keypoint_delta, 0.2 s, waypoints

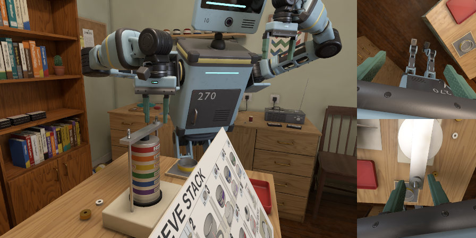R -62 156 609, 0 100 0, -100 0 4, 42. L 389 -34 880, 0 100 0, -95 0 -30, 110. Base. Camera 421, 0 25 97, 100 -2 0

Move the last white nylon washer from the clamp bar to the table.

R500501500468500501532500499 L500499500 B500500500
